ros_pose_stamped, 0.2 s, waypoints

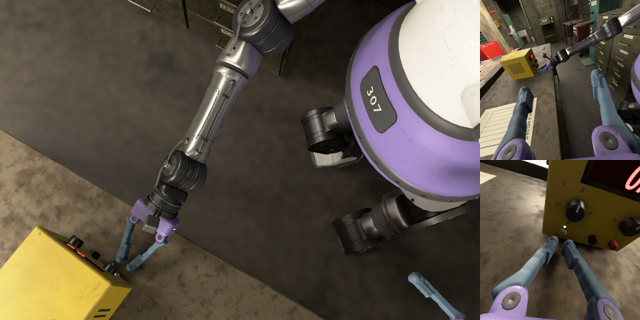R 698 146 27, 72 60 -36, 64 -77 0, 9. L 279 358 224, 63 -75 -18, -76 -65 4, 100. Camera 514 283 967, -8 -28 -96, -96 26 1
right_pose: {position: {x: 0.6977, y: 0.1458, z: 0.0267}, orientation: {x: -0.774, y: -0.280, z: -0.533, w: 0.194}}
right_gripper: {position: 0.0093}
left_pose: {position: {x: 0.2788, y: 0.3579, z: 0.2241}, orientation: {x: 0.702, y: -0.308, z: 0.576, w: 0.283}}
left_gripper: {position: 0.1000}

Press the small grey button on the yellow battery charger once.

right_pose: {position: {x: 0.6554, y: 0.1071, z: 0.0695}, orientation: {x: -0.742, y: -0.270, z: -0.578, w: 0.208}}
right_gripper: {position: 0.0800}
left_pose: {position: {x: 0.2786, y: 0.3576, z: 0.2243}, orientation: {x: 0.702, y: -0.308, z: 0.576, w: 0.283}}
